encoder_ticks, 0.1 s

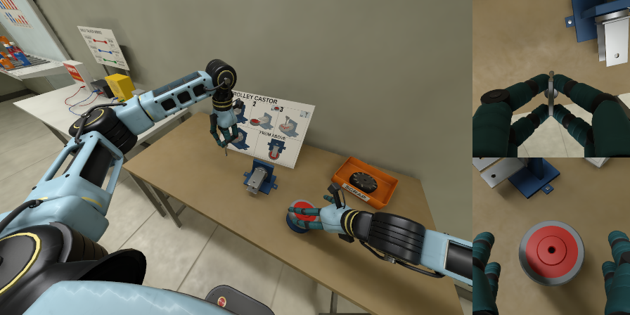R joints 100 62 -120 136 -135 42 -37, 435 -103 965, 49 42 -76, 65 -76 0, 112, tips 18 -66 131, 19 66 132, -19 66 131, -19 -66 131. L joints 87 45 -74 88 -93 104 -69, 524 235 1070, 0 0 -100, -36 -93 0, 0, tips 18 7 131, 19 -8 131, -19 -7 130, -19 7 130. Torso joints 733. Base. Camera 129 31 1435, 65 26 -71, 38 -93 0
3186,2753,685,3595,512,2525,1625,112,18,-66,131,19,66,132,-19,66,131,-19,-66,131,3042,2561,1207,3044,995,3233,1264,0,18,7,131,19,-8,131,-19,-7,130,-19,7,130,733,0,0,2048

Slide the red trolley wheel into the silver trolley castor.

3167,2741,684,3581,488,2517,1638,112,18,-66,132,19,66,131,-19,66,131,-19,-67,131,3042,2561,1207,3044,994,3233,1264,0,18,-20,115,19,35,92,-19,34,89,-19,-34,92,733,0,0,2048
